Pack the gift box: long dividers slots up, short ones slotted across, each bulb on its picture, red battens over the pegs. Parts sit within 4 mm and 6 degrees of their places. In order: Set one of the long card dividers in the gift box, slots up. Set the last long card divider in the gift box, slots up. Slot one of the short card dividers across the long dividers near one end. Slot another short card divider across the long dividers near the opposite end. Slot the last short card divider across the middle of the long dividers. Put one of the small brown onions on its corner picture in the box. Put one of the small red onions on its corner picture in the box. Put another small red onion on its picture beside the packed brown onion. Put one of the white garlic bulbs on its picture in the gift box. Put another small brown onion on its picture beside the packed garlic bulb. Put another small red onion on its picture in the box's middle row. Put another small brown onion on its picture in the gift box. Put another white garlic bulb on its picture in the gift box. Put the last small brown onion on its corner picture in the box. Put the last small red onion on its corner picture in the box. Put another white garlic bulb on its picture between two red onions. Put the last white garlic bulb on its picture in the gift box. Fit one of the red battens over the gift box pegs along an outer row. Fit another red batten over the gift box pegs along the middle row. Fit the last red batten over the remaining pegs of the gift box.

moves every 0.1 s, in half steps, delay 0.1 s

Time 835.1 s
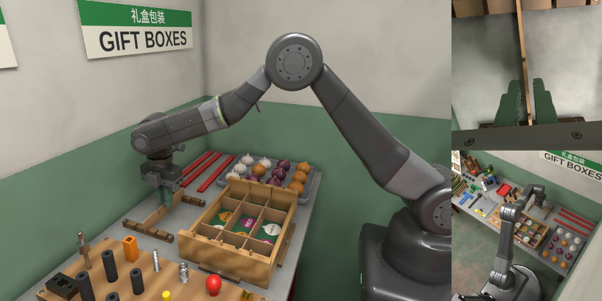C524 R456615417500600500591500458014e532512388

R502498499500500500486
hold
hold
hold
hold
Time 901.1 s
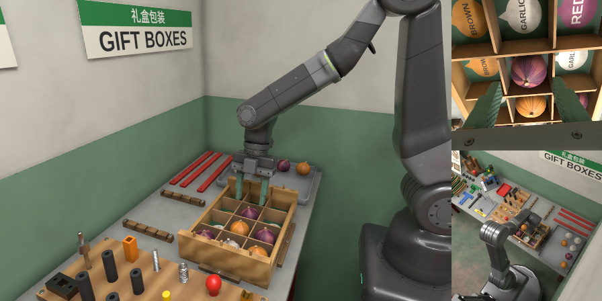C524 R517604408490597479591500458062e577480386

R521472608498496494500
R523486614498494492500
R526498617498494492500
R524502618498494492500
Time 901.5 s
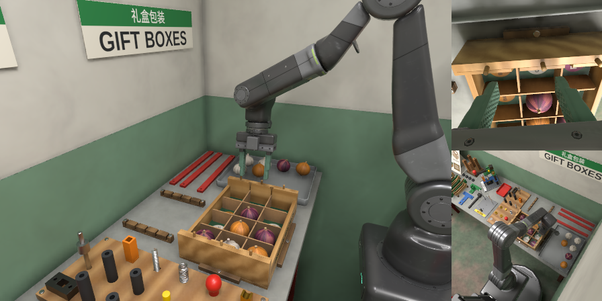C524 R521599432496597477592495462062e577482395

R525508615500494492500
R525514615500494494500
R525518614500494494500
R523524608500494494500
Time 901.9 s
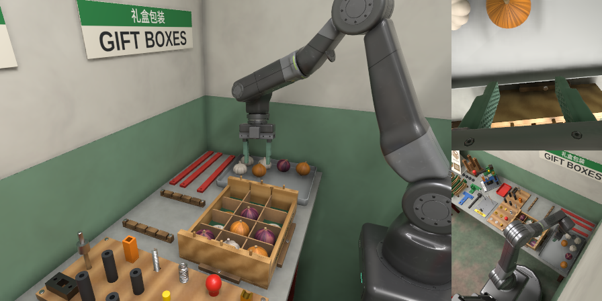C524 R527601459502597475594490466062e572489410

R517530586499496496500
R512530559499498496500
R507518527
hold
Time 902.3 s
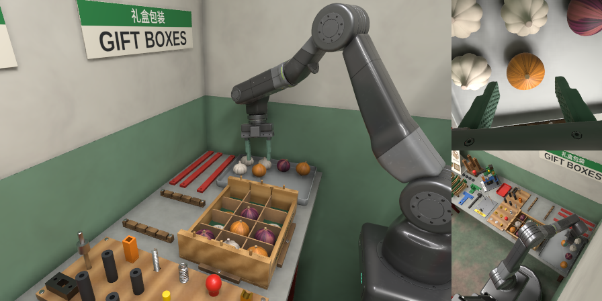C524 R530607476506596474594486469062e567498425

R501498498
hold
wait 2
R499498496
hold
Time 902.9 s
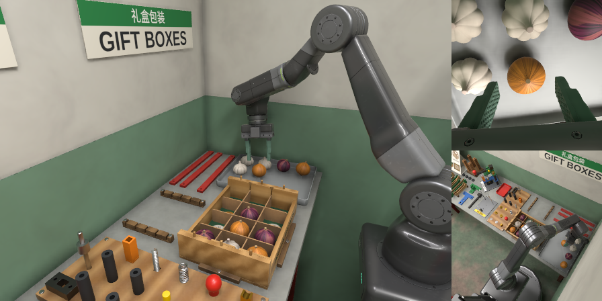C524 R530608476506596474594486469062e567498425

hold
hold
R502516491
R503534487
R502540485
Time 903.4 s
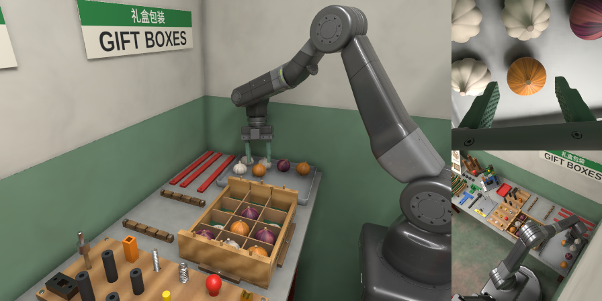C524 R530610475506596474594486469062e566499425

R503534487502500501500
R502518493
R501504498
hold
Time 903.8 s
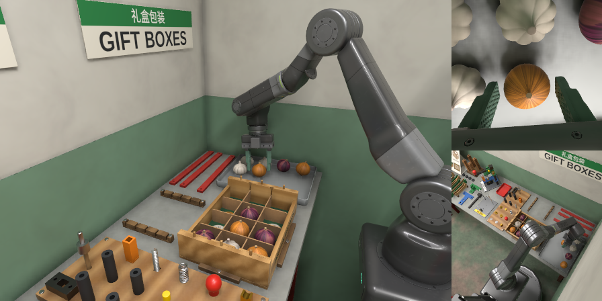C524 R531616473505597475594487469062e565500426

R501498498500500500495
R501498498
hold
R501498498500500500495
hold
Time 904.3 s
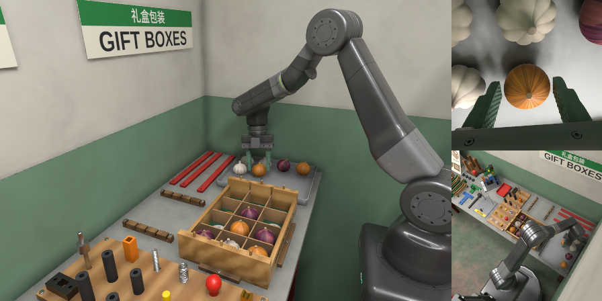C524 R531616473505597475594487469057e564500426

R501498498500500500495
hold
R499498498500500500495
hold
hold
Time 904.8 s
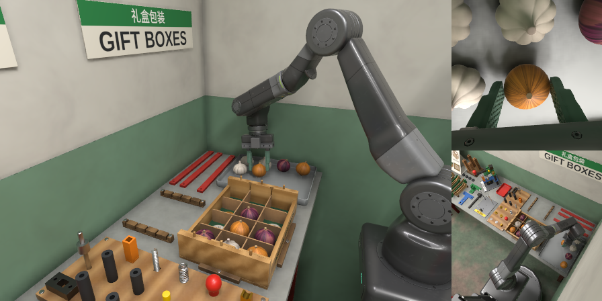C524 R531616473505597475594487469051e564500426

hold
R502472499
R501446496
R492436477506500500500
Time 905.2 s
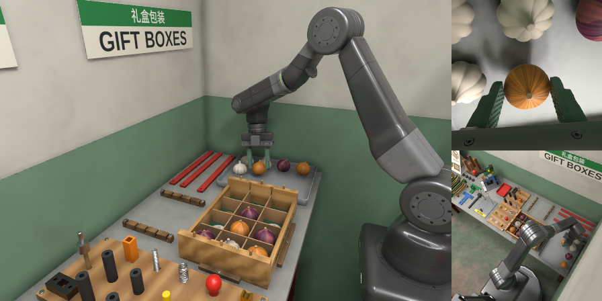C524 R530612473505597475594487469051e565499426

R479438454510500499500
R466444428516500498500
R459452410520500499500
R454458401521500501500
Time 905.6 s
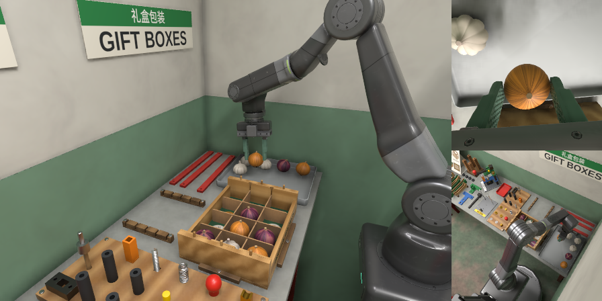C524 R525600462507599484594489468051e569491413

R454466401521500501500
R452474399522500498500
R451480397523500500500
R451490397523500500500
